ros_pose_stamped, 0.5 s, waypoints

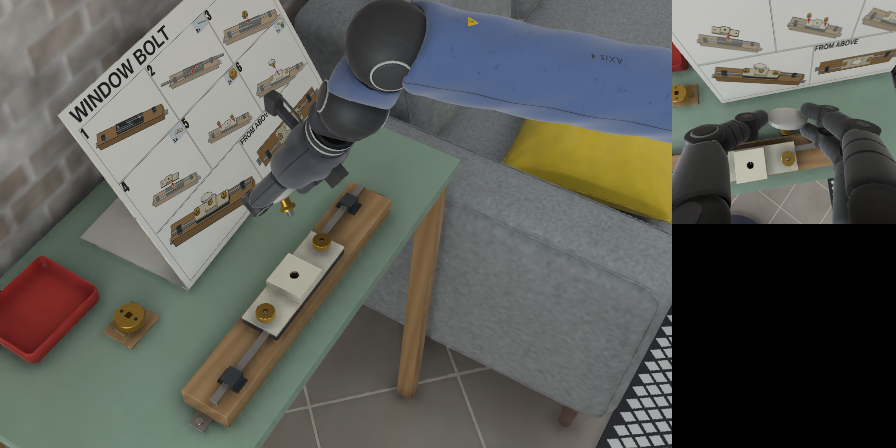R 688 -812 124, 41 -25 -88, -53 -85 -1, 42, tips 0 -32 176, 15 31 177, -15 34 178. Base. Camera 466 -67 992, 12 -62 -77, -98 -19 0
pose: {position: {x: 0.6877, y: -0.8121, z: 0.1242}, orientation: {x: 0.931, y: -0.270, z: 0.238, w: 0.063}}
gripper: {position: 0.0416}
thumb: {thumb_x: 0.0000, thumb_y: -0.0319, thumb_z: 0.1759}
index: {index_x: 0.0152, index_y: 0.0306, index_z: 0.1774}
middle: {middle_x: -0.0152, middle_y: 0.0338, middle_z: 0.1781}
base: {forward: 0.0000, left: 0.0000, turn_left: 0.000}

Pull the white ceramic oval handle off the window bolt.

pose: {position: {x: 0.6572, y: -0.9187, z: 0.1191}, orientation: {x: 0.875, y: -0.484, z: 0.026, w: 0.010}}
gripper: {position: 0.0274}
thumb: {thumb_x: 0.0000, thumb_y: -0.0205, thumb_z: 0.1729}
index: {index_x: 0.0152, index_y: 0.0240, index_z: 0.1761}
middle: {middle_x: -0.0152, middle_y: 0.0229, middle_z: 0.1759}
base: {forward: -0.0001, left: 0.0002, turn_left: 0.000}
